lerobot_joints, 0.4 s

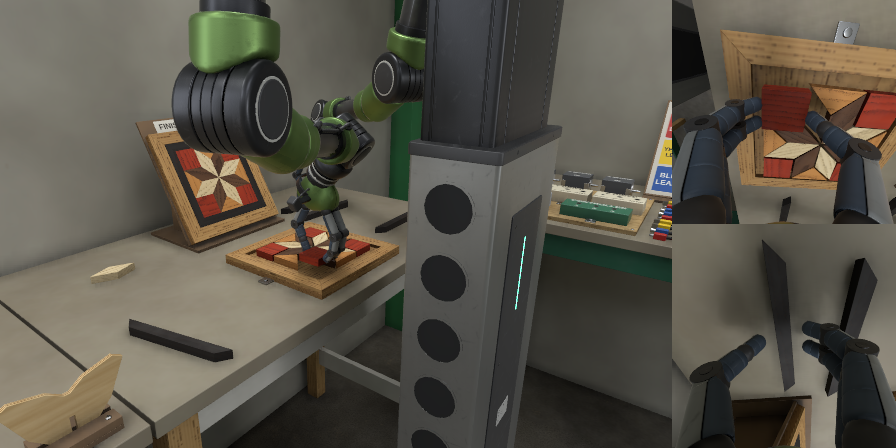R joints 23 10 68 21 -42 147, 546 -386 41, 0 0 -100, -100 1 0, 40, tips 0 -29 145, 12 28 147, -12 28 147. L joints -75 -17 98 -40 -74 -96, 220 -32 57, 0 1 -100, 100 0 0, 46, tips 0 32 145, 12 -31 147, -12 -31 147. Torso joints 838. Base. Camera -352 642 426, 58 -74 -34, -79 -61 -1
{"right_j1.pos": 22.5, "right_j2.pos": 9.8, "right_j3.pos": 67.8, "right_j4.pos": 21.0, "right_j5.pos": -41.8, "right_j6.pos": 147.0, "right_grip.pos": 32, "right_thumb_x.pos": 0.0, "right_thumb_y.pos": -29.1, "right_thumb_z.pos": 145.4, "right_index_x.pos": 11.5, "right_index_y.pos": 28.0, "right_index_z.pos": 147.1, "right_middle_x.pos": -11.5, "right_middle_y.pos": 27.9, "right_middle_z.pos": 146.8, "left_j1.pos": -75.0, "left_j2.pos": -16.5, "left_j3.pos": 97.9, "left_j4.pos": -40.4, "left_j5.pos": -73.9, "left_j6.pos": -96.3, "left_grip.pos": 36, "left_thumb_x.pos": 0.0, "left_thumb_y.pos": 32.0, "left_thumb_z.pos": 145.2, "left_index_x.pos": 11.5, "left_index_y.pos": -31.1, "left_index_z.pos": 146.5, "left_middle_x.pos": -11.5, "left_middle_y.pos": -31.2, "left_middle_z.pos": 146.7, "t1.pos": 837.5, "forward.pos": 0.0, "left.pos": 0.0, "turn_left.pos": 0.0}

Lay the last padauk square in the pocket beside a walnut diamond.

{"right_j1.pos": 22.4, "right_j2.pos": 9.8, "right_j3.pos": 67.7, "right_j4.pos": 20.9, "right_j5.pos": -41.5, "right_j6.pos": 147.0, "right_grip.pos": 32, "right_thumb_x.pos": 0.0, "right_thumb_y.pos": -28.8, "right_thumb_z.pos": 145.4, "right_index_x.pos": 11.5, "right_index_y.pos": 28.4, "right_index_z.pos": 147.0, "right_middle_x.pos": -11.5, "right_middle_y.pos": 27.4, "right_middle_z.pos": 146.7, "left_j1.pos": -74.5, "left_j2.pos": -17.0, "left_j3.pos": 97.9, "left_j4.pos": -40.0, "left_j5.pos": -72.3, "left_j6.pos": -96.1, "left_grip.pos": 25, "left_thumb_x.pos": 0.0, "left_thumb_y.pos": 28.2, "left_thumb_z.pos": 144.6, "left_index_x.pos": 11.5, "left_index_y.pos": -28.0, "left_index_z.pos": 146.0, "left_middle_x.pos": -11.5, "left_middle_y.pos": -27.6, "left_middle_z.pos": 145.8, "t1.pos": 837.5, "forward.pos": -0.2, "left.pos": -0.1, "turn_left.pos": 0.0}
